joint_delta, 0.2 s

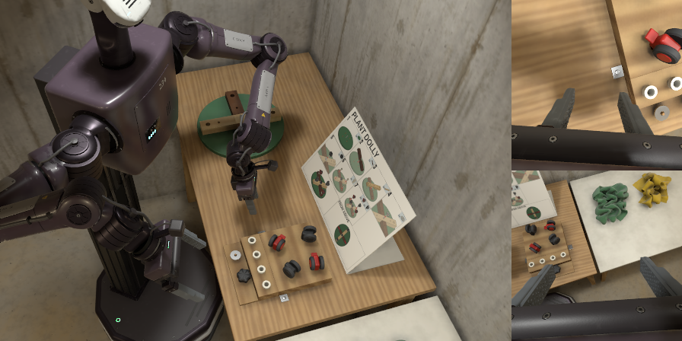R joints 80 113 -52 144 -63 15 -71, 390 -312 445, 60 24 -76, 40 -91 3, 110. L joints 57 43 -94 118 -67 -48 -7, 353 111 95, 27 -4 -96, 29 -95 12, 55. Torso joints 871. Base. Camera 650 -731 1393, -21 58 -79, 93 37 3

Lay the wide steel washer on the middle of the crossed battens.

R501502499500502501499500 L532319470417372495660500 B500500500
